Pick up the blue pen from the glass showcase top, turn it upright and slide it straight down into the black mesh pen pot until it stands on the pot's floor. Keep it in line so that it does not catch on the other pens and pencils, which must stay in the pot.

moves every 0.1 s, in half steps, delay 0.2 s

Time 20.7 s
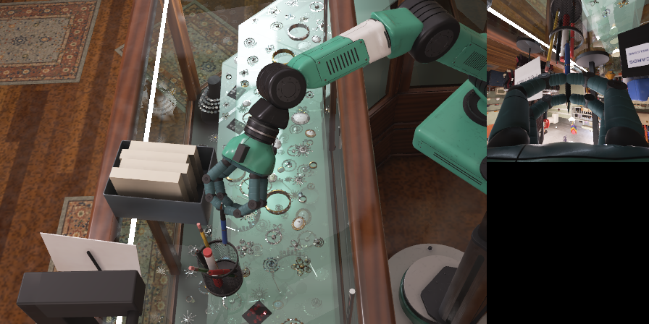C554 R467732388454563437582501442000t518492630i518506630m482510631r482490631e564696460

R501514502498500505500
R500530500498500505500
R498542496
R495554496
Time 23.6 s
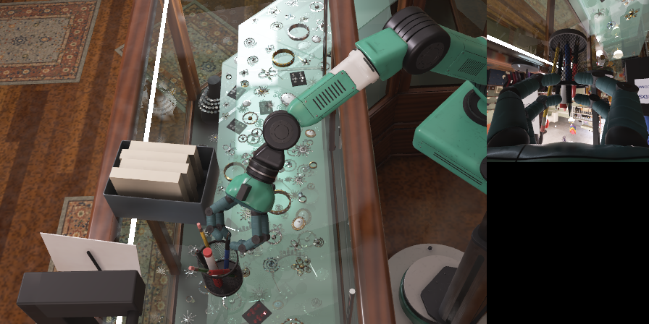C554 R465759385453561437582503442018t518483630i518517631m482517630r482482630e560701458

R506454506
R506438508
R511426512
R517424520t500495500i500505499m500505500r500495500
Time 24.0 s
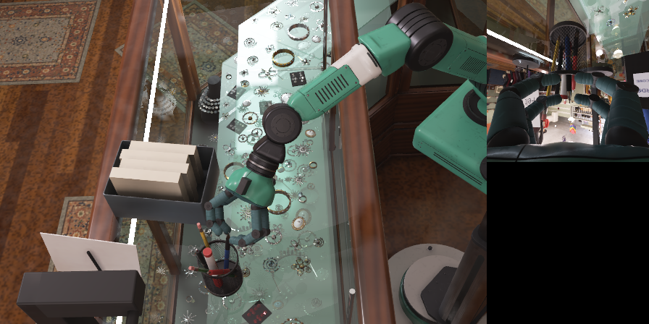C554 R466754386453561437582503442018t518483630i518517631m482517630r482482630e561700458

R528426535
R538434550t500490501i500510500m500510500r500491500
R550446564
R555462570t500493500i500508500m500508500r500492500
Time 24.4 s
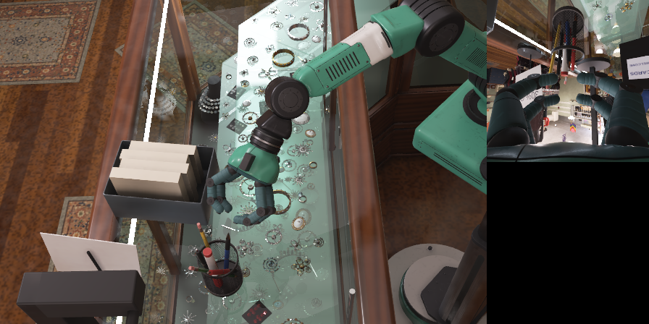C554 R469740391453561437581503442027t518478630i518521630m482521630r482478630e566694462

R553476571t500496500r500495500
R545488560t500496500i500504500m500504500r500496500
R532494544
R519500524
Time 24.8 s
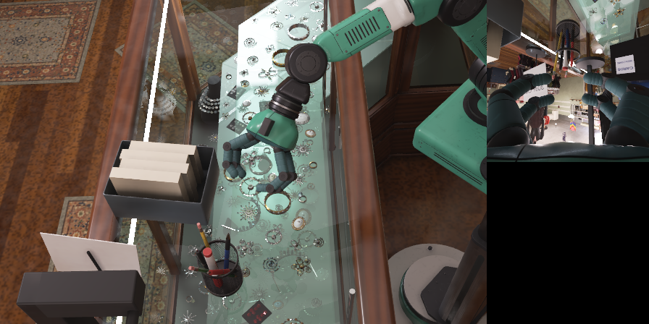C554 R479733404452561437581503442044t518470631i518530630m482530631r482470631e577684470

R507502510r500499500
hold
R500500500
hold
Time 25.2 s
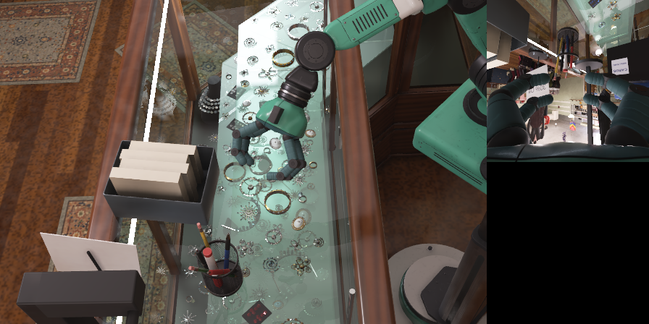C554 R482732408453561437581503442047t518468631i518531630m482531631r482469631e582680474

R500500500
hold
hold
hold
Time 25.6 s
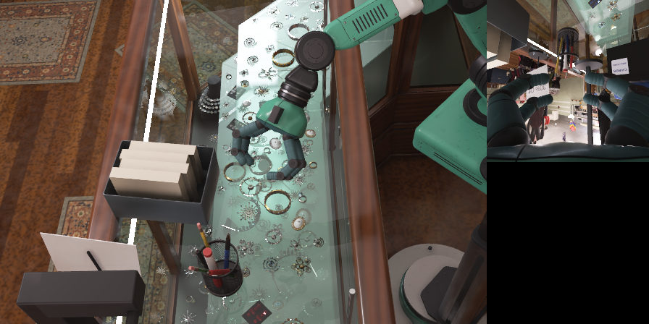C554 R482732408453561437582503442048t518468631i518531630m482532631r482468631e582680474

hold
hold
hold
hold
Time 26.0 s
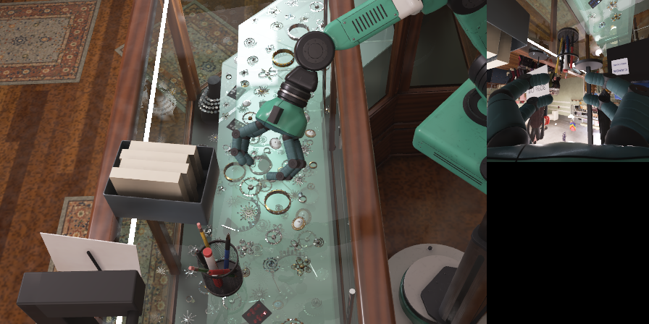C554 R482732408453561437582503442048t518468631i518531630m482532631r482468631e582680474

done
